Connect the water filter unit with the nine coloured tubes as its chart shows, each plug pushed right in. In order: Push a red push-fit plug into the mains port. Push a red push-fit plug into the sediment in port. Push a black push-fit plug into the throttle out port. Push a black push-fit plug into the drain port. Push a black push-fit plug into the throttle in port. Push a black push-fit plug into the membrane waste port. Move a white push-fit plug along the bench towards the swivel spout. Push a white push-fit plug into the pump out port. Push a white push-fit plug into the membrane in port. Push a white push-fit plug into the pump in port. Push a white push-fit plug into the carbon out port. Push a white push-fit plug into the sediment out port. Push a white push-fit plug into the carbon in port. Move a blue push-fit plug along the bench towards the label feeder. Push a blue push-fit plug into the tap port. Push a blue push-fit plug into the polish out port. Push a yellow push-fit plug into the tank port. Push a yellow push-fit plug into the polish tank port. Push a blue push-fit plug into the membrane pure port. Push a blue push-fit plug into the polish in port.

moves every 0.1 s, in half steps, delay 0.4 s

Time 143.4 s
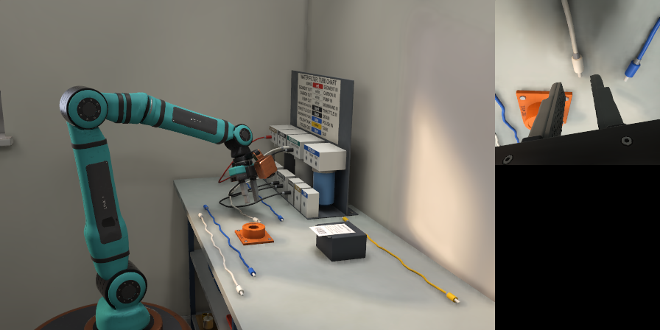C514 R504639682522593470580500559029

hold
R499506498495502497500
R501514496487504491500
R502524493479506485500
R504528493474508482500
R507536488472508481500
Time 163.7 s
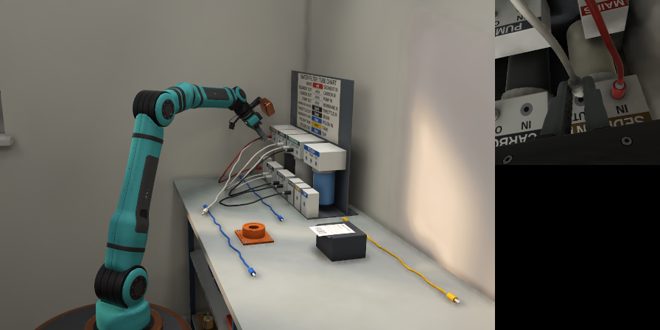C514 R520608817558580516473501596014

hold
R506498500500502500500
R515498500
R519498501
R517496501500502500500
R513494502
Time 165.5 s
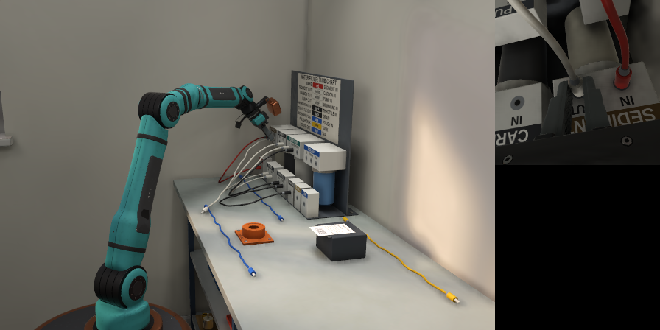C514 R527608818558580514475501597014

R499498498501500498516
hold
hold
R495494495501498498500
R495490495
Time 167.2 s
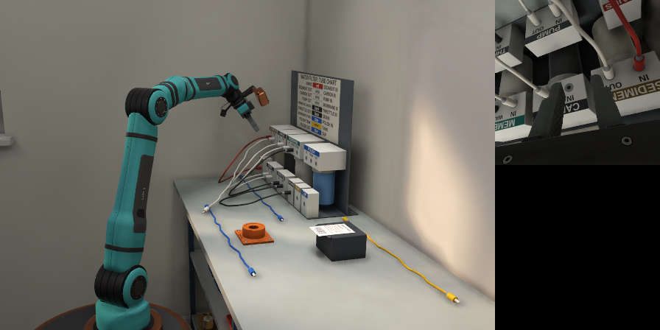C514 R508595802555583501499500600030

R450496421504548513500
R452498420504546513500
R452500420504546513500
R454498419506546513500
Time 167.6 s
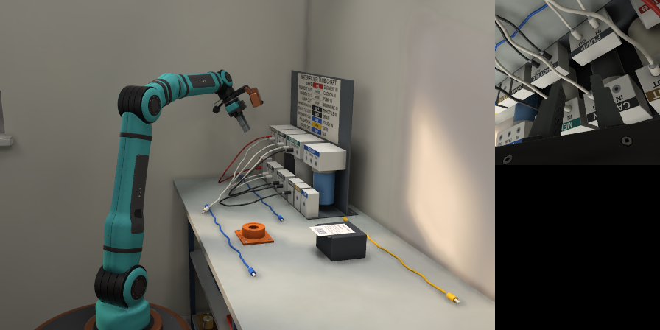C514 R498594788547587488525500597030

R456502419508546512500
R456502419507546510500
R458506418507546510500
R459506420509546510500
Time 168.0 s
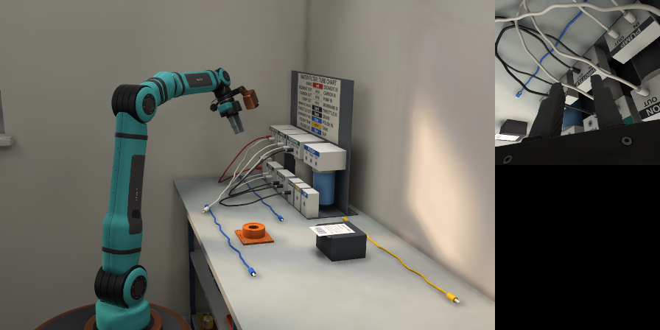C514 R490594775536591480550500587030

R461510420509546510500
R461510420510546507500
R461514420510546507500
R460518418510546507500
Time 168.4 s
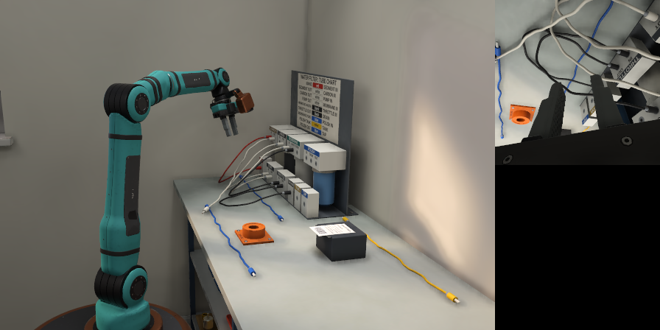C514 R483595762524594476571500570030

R460522418510546507500
R464526419512546505500
R464532419511546503500
R464536419513544502500
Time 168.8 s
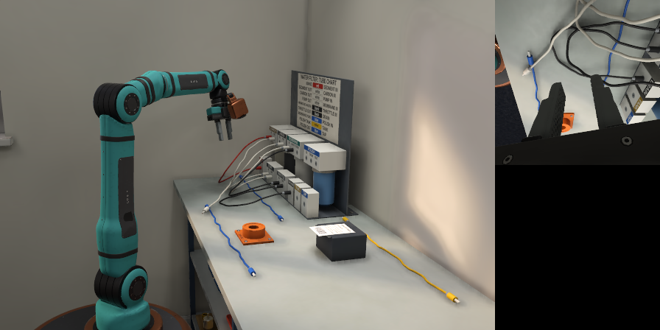C514 R477598748514596477587499548030

R466542418513544502500
R466548416513544502500
R468558416513546501500
R470568415512544499500
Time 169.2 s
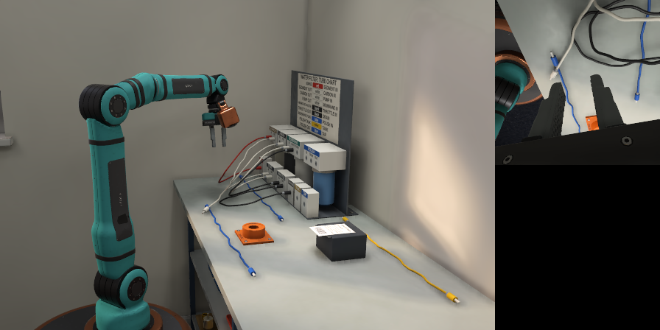C514 R471603735505598481597499523030

R475574426510538499500
R479576440508530500500
R487566460504520499500
R491550476502512499500
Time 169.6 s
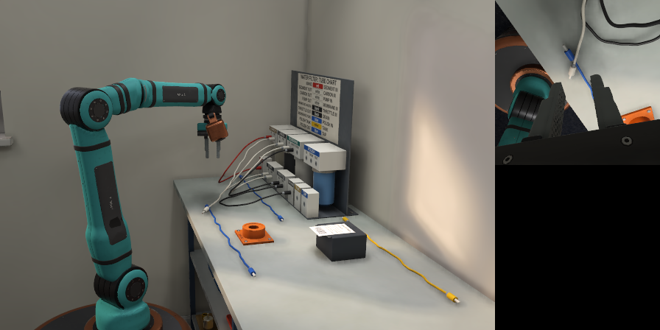C514 R466612721500599488600500497030

R495528489
hold
hold
hold
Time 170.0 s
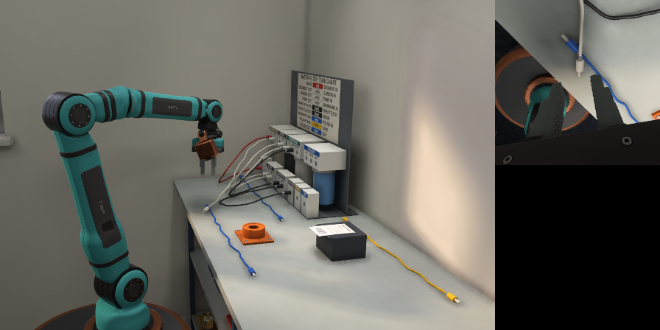C514 R463624711499600493598500480030

hold
hold
R500500500
hold
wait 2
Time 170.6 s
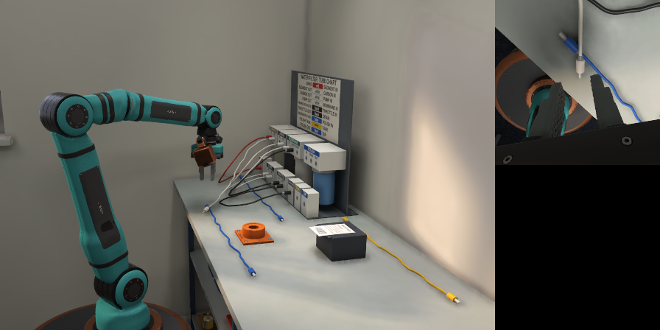C514 R462627711498600493598500478030

R498508499492500500500
R497520497484502502500
R496532495473502506500
R495538491465502508500
R493546490459502510500
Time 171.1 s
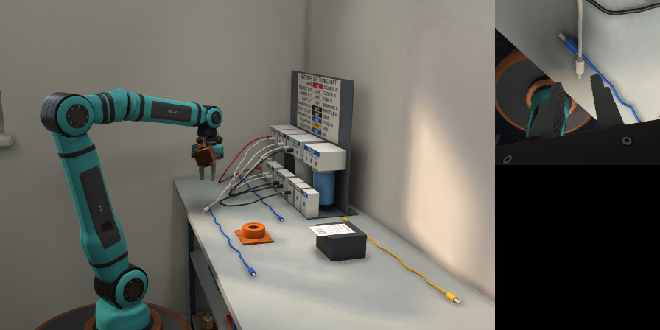C514 R463627711498600492598500478030

R492556486460504512500
R491570484463504510500
R490578480469502509500
R492572479479500506500
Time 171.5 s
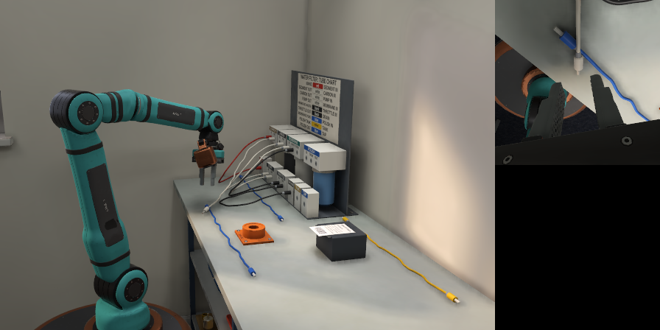C514 R462634709495596474597499477030

R493560481
R494542485
R495528489
R492514494
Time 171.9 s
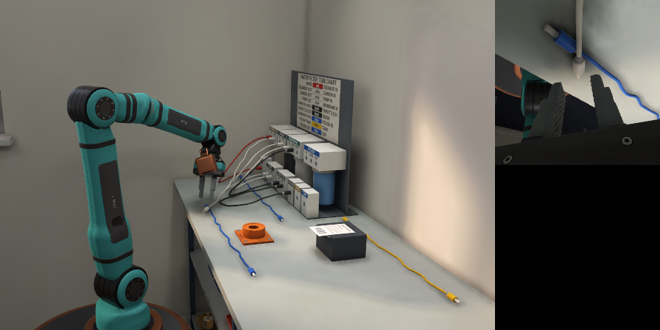C514 R461646707489589457597500476030

R487506499
R482500501
R480498504
R486502502
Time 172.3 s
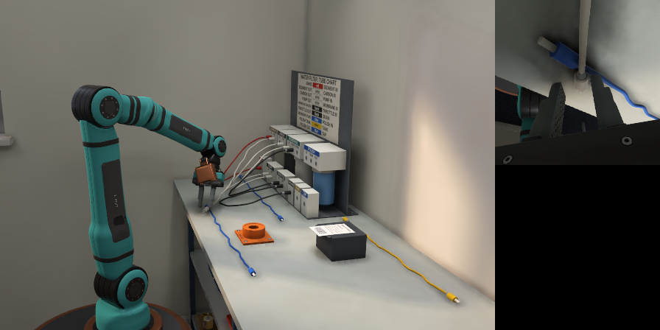C514 R460652705489589455597500476030

R492506500
R498506499500502500500
hold
hold
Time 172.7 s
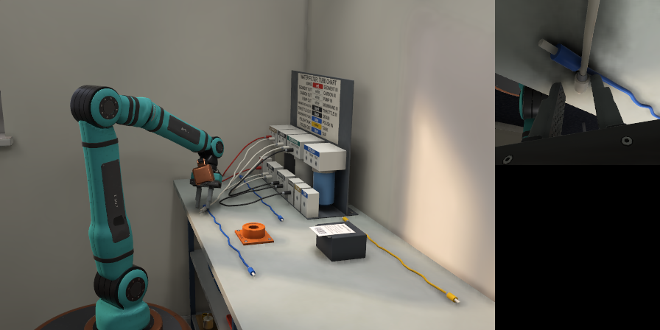C514 R457653705489589455597500476030

R498500499500500500500
R498500499500500500471
hold
R499500498
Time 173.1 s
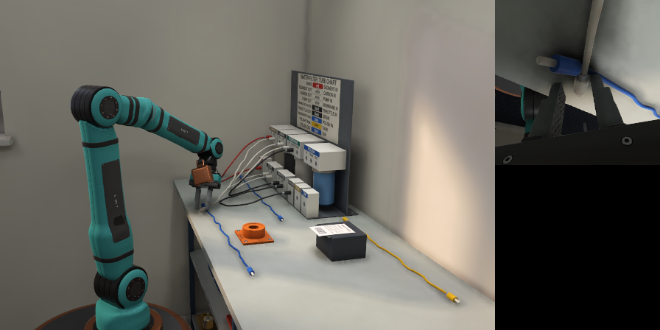C514 R457654705489589455597500475030

hold
hold
hold
hold
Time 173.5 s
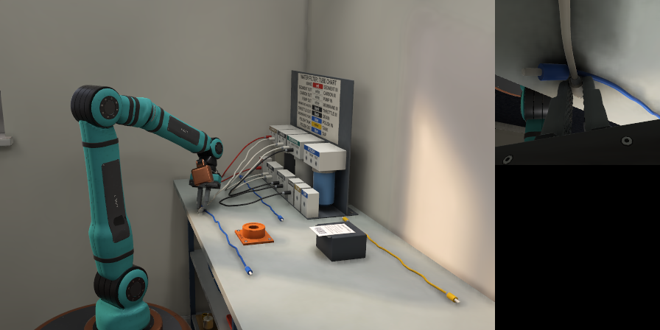C514 R457654705489588455597500475013

hold
hold
hold
R500478500500498500500
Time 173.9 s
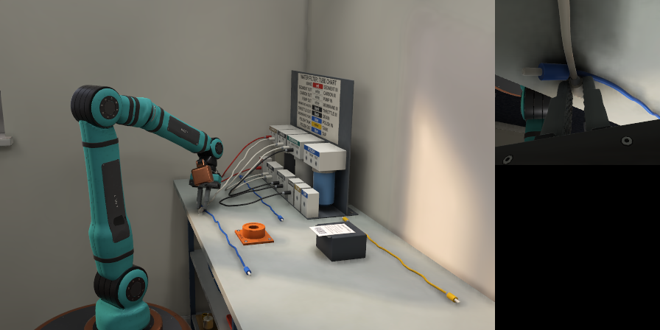C514 R457654705489588455597500475013

R502450506500494500500
R509414516500488500500
R515388529498478501500
R523376545496468501500
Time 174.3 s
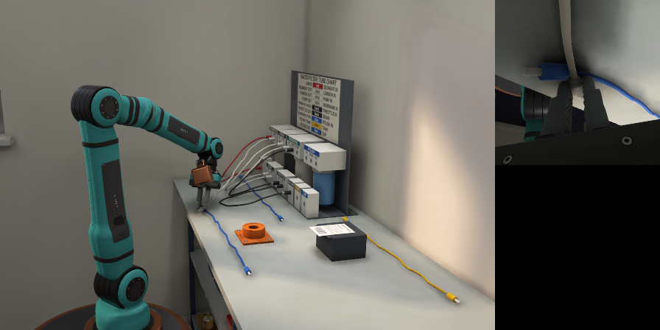C514 R457653706489588455597500475013

R530376556496460499500
R535388565496456499500
R536400569496452499500
R537414571496450499500
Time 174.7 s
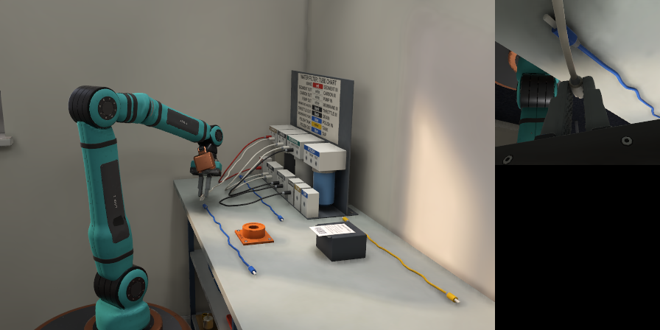C514 R460637710494588453599500486013

R535426571496450499500
R535436571496450499500
R533444572496450499500
R532452570497450497500
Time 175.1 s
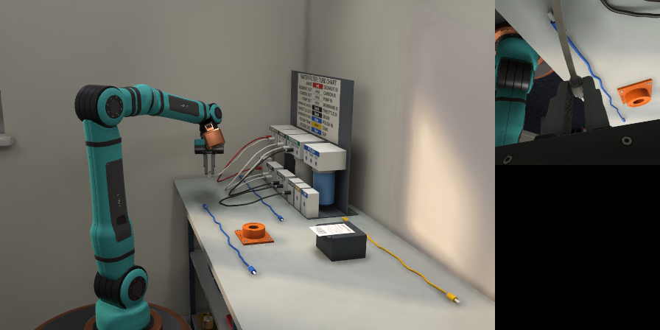C514 R466619721507587451599500513013

R532458568497450497500
R531464566497452497500
R529470567497452497500
R527476565497452497500
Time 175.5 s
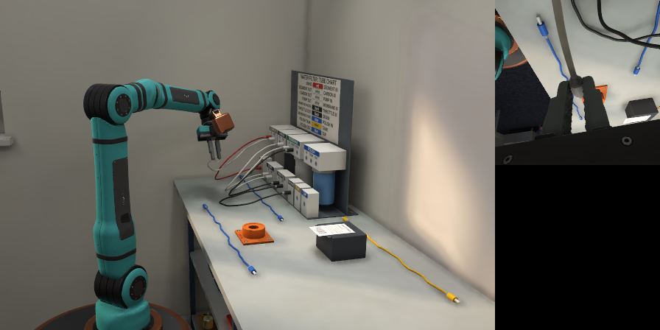C514 R471610734521586453591500541013

R525478566499450496500
R524482564499450496500
R522484562499450496500
R521488560499450496500
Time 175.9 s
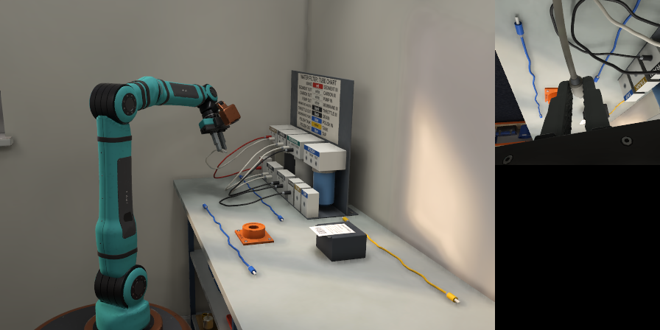C514 R476605746535584459576501565013

R519492561499450496500
R519494561499450496500
R517496560501452496500
R519498559501452496500
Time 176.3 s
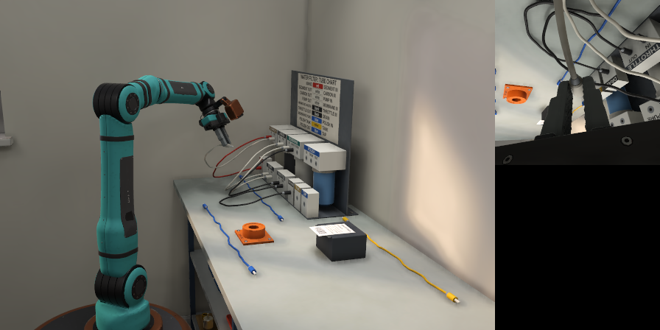C514 R480602757547583469554501584013

R519500561501450496500
R524504562501450496500
R526506563501450496500
R538508566503450495500
